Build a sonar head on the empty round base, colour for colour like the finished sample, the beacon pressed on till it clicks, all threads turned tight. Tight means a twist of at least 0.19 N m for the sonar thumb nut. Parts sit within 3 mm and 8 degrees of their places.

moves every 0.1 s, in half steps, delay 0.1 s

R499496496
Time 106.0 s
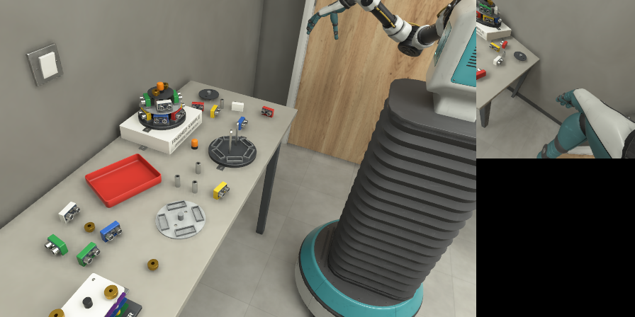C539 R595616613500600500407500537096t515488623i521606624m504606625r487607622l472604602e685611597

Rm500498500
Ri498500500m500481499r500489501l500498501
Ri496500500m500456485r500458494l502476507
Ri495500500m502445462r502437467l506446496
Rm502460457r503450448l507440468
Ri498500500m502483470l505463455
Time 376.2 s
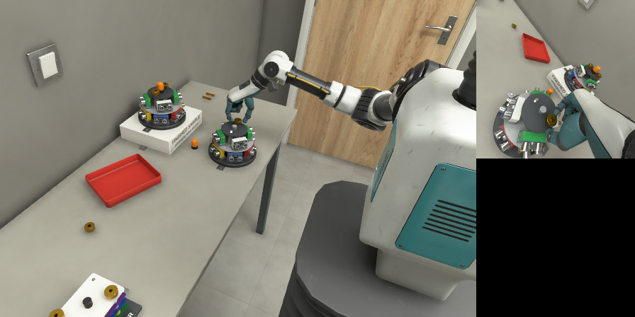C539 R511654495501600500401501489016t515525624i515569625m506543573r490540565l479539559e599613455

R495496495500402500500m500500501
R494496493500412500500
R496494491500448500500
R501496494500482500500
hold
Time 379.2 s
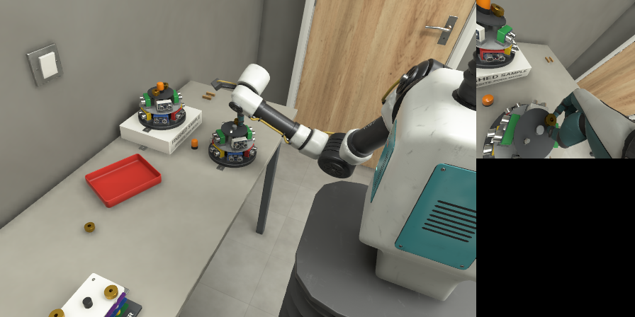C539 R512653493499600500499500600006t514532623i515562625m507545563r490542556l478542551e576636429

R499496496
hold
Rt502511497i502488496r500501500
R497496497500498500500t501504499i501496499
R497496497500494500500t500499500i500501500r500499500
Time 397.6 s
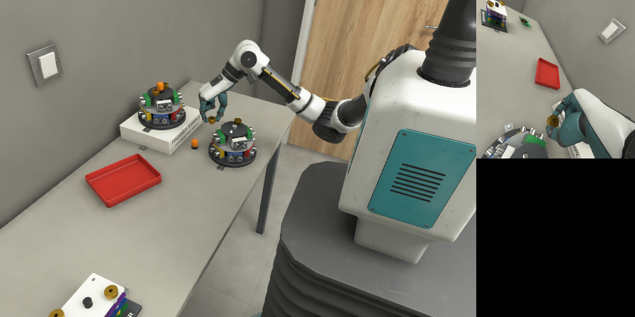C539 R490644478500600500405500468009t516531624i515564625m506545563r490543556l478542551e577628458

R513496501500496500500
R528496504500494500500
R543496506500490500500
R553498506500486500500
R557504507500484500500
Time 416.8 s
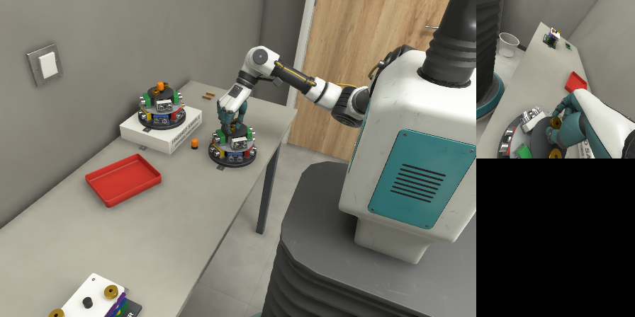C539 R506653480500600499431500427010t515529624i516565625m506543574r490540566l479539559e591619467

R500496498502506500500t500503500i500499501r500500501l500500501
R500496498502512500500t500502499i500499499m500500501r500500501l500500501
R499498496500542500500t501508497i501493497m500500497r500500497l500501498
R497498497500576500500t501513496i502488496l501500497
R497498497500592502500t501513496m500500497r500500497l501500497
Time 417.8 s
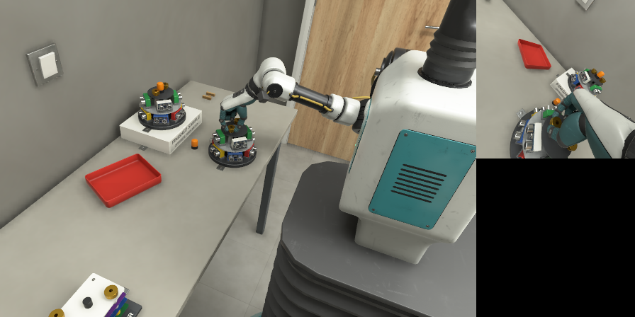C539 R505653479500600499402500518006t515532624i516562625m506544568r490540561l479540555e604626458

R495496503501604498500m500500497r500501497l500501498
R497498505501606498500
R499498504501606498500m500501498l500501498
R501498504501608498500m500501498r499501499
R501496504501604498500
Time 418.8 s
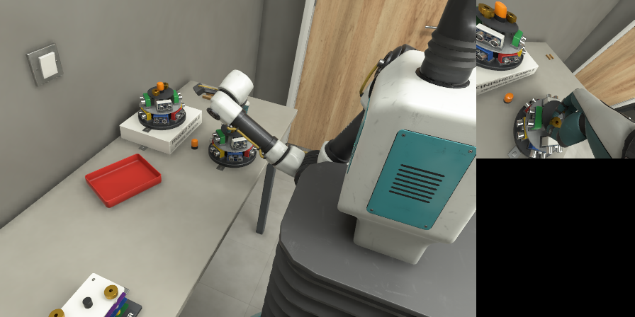C539 R503653481500600500506500600006t516532624i515562625m506545563r490543556l478542551e562643419

R503496497500488500500t500504499i501496499
R503498495500450500500t500499500i500501500r500499500
R503498495500412500500t500497500i500502500
R505496495500392500500t499495500i500504500
R505496495500388500500
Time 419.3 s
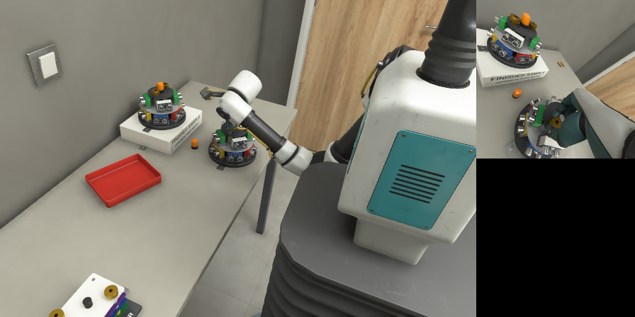C539 R504653480500600500474500597009t517531624i515564625m506545563r490543556l478542551e570645422

R502496493500390502500
R502494491500392502500t500498500m500499503r500499502l500499502
R504494491500394502500t499498500m500498507r500498506l500499503
R504496493498394500500i499501500m500498507l501497504
R505496495498396500500m500500507l501499505
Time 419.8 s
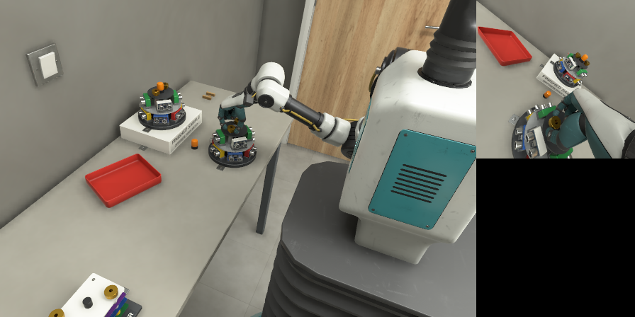C539 R505653480501600501406500535014t516526624i516567625m506544566r490541558l478541553e599633451

R503494497499400502500r500500502
R501494498499404502500m500500502r500500502l500500503
R500494500499402502500m500500502r500500502
R500494500498402500500r500500502l500500502
R500494498498432500500r500500502
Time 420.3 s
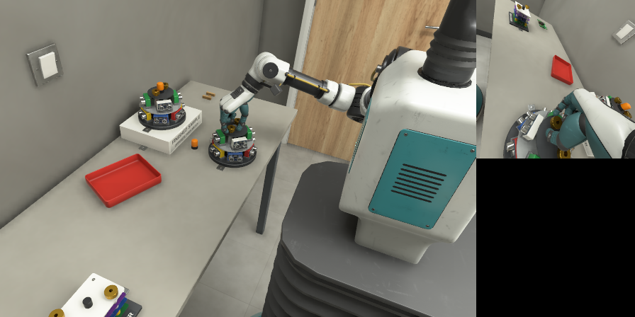C539 R506653479501600501414501450015t515526624i515568625m507543573r490540564l479539558e599618467

R500494498498468500500r500500502
hold
Rt500499500
hold
Rt500508501i501492501
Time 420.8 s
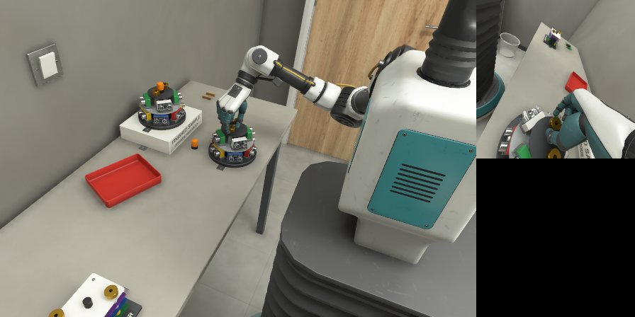C539 R506653480500600500433500426016t515525624i515568625m507543574r490540566l478539560e590619467

R500498498500504500500t501503500i501498500
R500498498500506500500t500501500i500498500
R501498498500506500500t500502499i500497499
R501496496502506500500t501508498i501491498m500500499r500500499l501500499
R500496498502506500500t501514496i502486496m500500497r500500497l501500497
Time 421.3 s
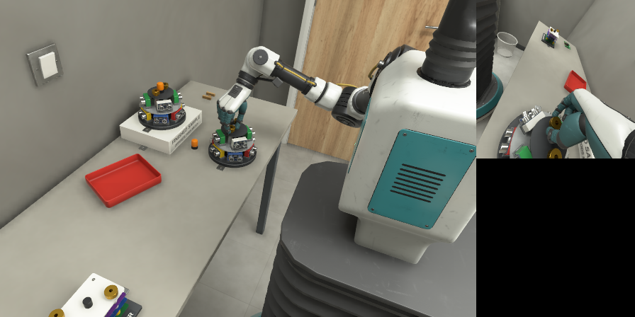C539 R506653480500600499430500428009t515529624i515563625m507543574r490540566l478539560e592619467

R500496498500520500500t501514496i502486495
R498496499500552500500m500500497r500500497l500500497
R497496497502582500500t501515496i502486496m500500497r500500497l500500498
R495496497502596501500i502485495m500500497r500500497l500500498
R495496497500598502500m500500497r500500497l501501498
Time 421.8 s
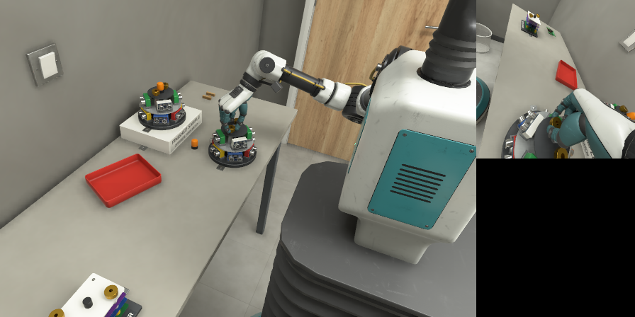C539 R506653479501600500411501455006t515532624i516561625m507544570r490540562l479539556e600617467

R494498499500598502500m500500497r500500497l501501498
R494498499500600500500
R494496501502604500500m500500497r500501498l500500498
R495496503502604500500
R497496503502602500500
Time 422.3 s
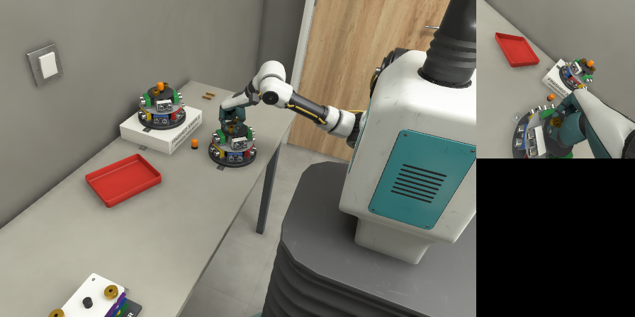C539 R505653479500600499409500541005t515532624i516561625m507544565r491540558l479540553e598634449

R497498505501606498500m500501498r499501499l500501499
R499498504501608498500
R501496504501608498500
R503496503503598497500t502514495r500501499l500501499
R502496501503558497500
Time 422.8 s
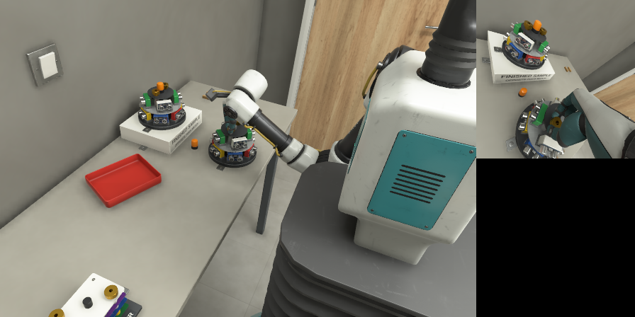C539 R503653480499600499480501598006t515533624i516561625m507545563r490542557l479541551e569645421

hold
hold
hold
R504496499500496498500t502513496i502486495r500501500
R504496499500486498500t501506498i501494498
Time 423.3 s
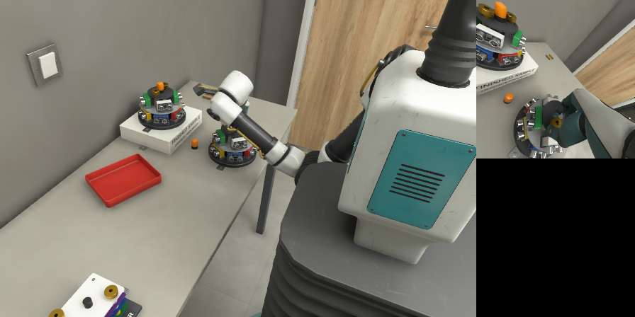C539 R503653481499600500506500600006t515533623i516561625m507545562r490542556l478542551e562644418

R505496497500450500500t500499500i500501500r500499500
R505496495500412500500t500497500i500502500r500499500
R505496495500390500500t499495500i500503500
R505496495502388500500i500503500
R505496495502390501500
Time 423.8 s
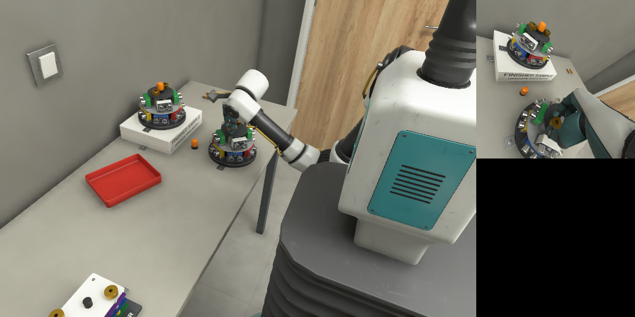C539 R504653480501600499456501590011t516529624i515566625m507545562r490542556l478542550e575645426

R502496493500390502500
R502496493498392500500t500498501i500501500m500499505r500498503l500498504
R504494493498392500500m500499506r500499506l500499503
R505494495499396502500i500501500m499501507r500499505l501498505
R503494497499400502500t500499500m499500506l500499502
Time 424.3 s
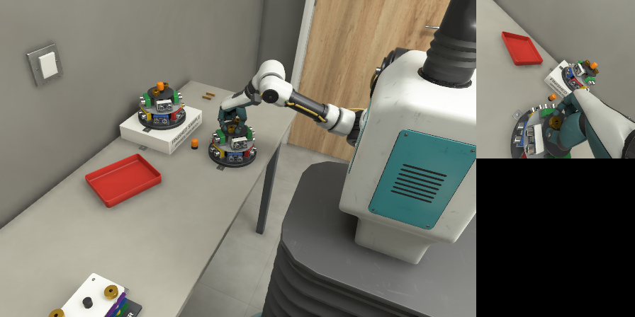C539 R505653479501600500401501517015t515526624i515568625m507544567r490540559l478541553e603627457

R502494500499402502500m500500502r500500502l500500502
R502494500499400502500m500500502r500500502l500500502
R502494500499402502500m500500502r500500502
R501494498499432502500r500500502l500500502
R501494498498470500500m500500502r500500502
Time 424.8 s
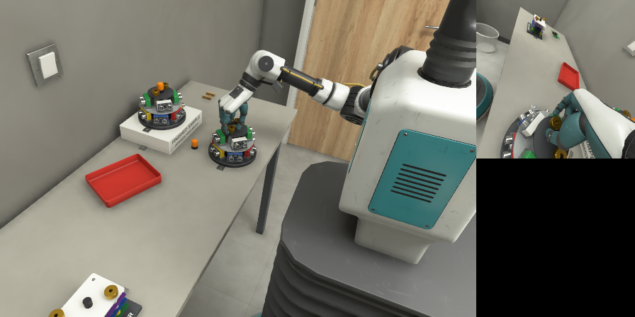C539 R506653480500600500424500435017t515525624i515569625m506544572r490540563l478540557e595619467

Rr500500502l500500502
Rl501500501
Rl501499501
Rt500505500i500495500
R500498498502502500500
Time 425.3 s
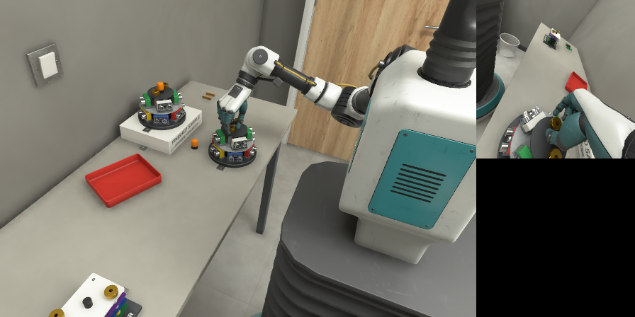C539 R507653479500600499433499426016t515525624i515569625m506544574r490540566l479540559e591619467

R500498498502504500500i500495500
R500496498500506500500t500504500i500495500
R500496498500508500500t500504500i500495500
R500496498500506500500t500501500i500498500
R500498498500520500500t501506498i501493498m500500499r500500499l500500499
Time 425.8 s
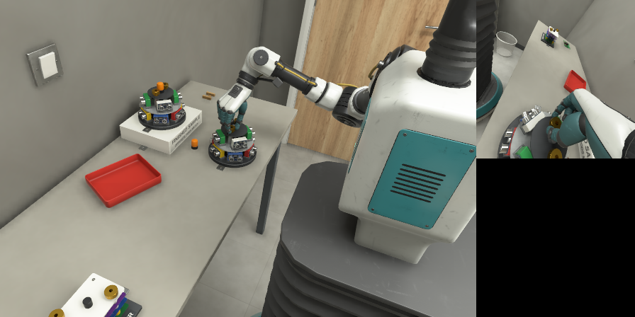C539 R506653480500600500430500429008t515530625i515563626m506544574r490540566l479539559e592619467

R498498499500554500500t501512496i502488495m500500497r500500497l500500497
R497498497502582500500t501515495i502485494l501500497
R497496497502594501500t501515495m500500497r500500497
R495496497500596502500i502484494m500500497r500500497l501501498
R494496499500598502500m500500497l500500498
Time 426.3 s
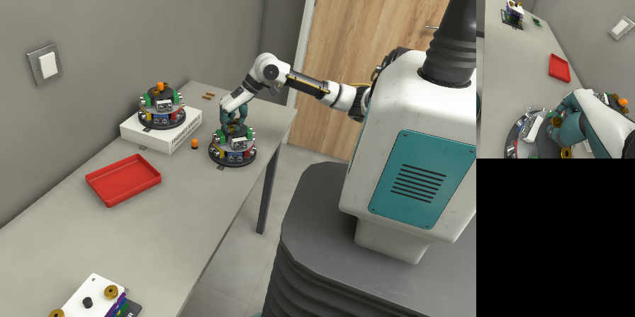C539 R506653479500600500402500480006t515532624i515562625m506544570r490540562l479539556e605619464

R494496499502600500500m500500497r500500497l500500498
R494496501502604500500m500500497r500500497l500500498
R495496503502602500500
R497496503502602500500i503484495m500500497r500501498l500501498
R499496504501604498500
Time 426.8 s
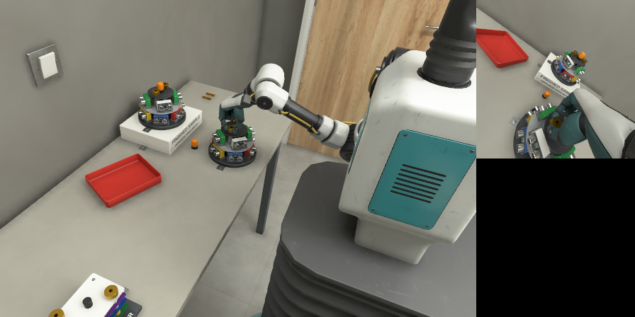C539 R504653479499600499418500557006t515532624i515561625m507544566r491540559l479540553e593639442

R499496504501606498500
R499496504501608498500m500501498r499501499l500501499
R501496504501596498500
R502496501501560498500
Rt504514495r500501499l500501499
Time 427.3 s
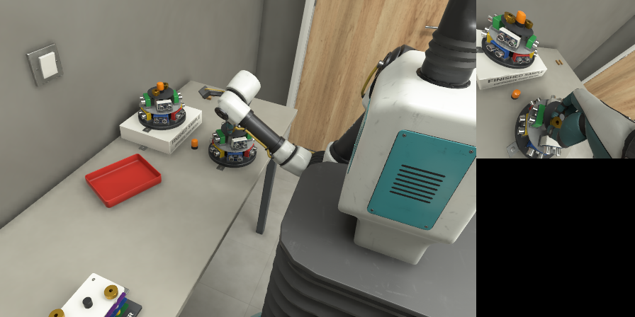C539 R503653480499600499496501600006t514532624i517561625m507545563r490541557l478541551e564644420

hold
hold
R501496498502496500500t502513496i501486495r500501500
R501496498502486500500t500506499i500494498
R503496495500450500500t499500500i500501500r500499500
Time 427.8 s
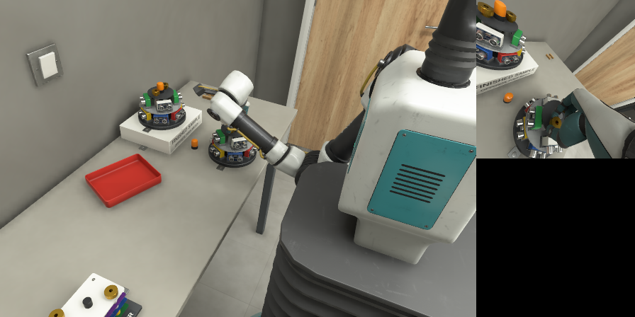C539 R504653481500600500505500600006t516532623i516561625m507545563r490542556l478542551e562644419

R502496493500412500500t500497500i501502500r500499500
R504496493500392500500t500495500i501504500
R505496495500388500500t499495500
R505496495500388500500i500502500
R504494493500390502500i499502500m500499503r500499502l500499501
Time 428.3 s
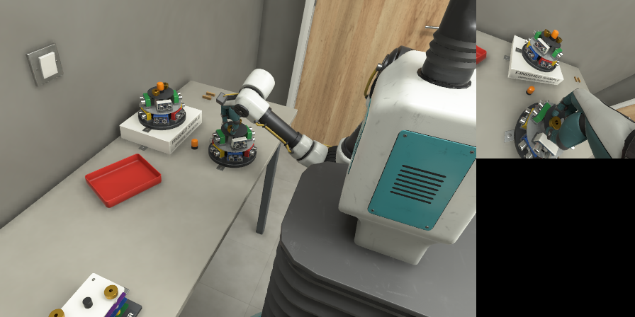C539 R504653480501600500440500580014t516527624i517566625m507545563r490542556l478542550e581644431

R502494491499394502500i499502500m500498507r500499503l501498505
R502496491498394500500i499502500m500498507r500499507l500498504
R505496495498398500500t500499501i499501500m500500506l501498504
R503494497499400502500m500500502l501499504
R502494500499402502500m500500502r500500502l501500504
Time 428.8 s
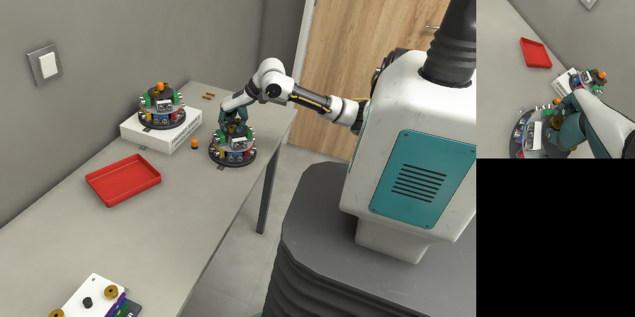C539 R506653479501600501400501499016t515525624i516569626m507543570r490540562l478540555e604622462

R502494500499402502500m500500502r500500502
R502494500498404500500r500500502
R500494498498432500500m500500502l500500501
R499494496498470500500
hold
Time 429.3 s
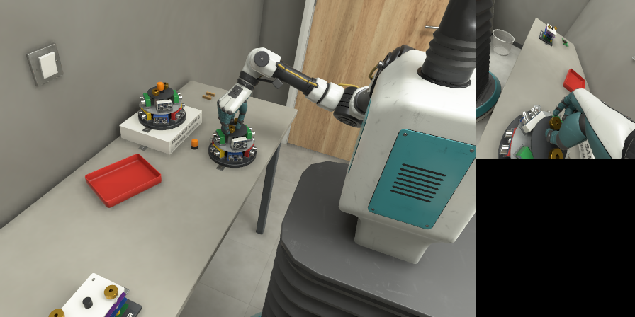C539 R506653480500600500433500426016t515525625i515569625m507543573r490540566l479539559e590620467

hold
hold
R500498498500502500500t500506500i500495500
R500498498500504500500
R500498498500506500500t500506500i500494500
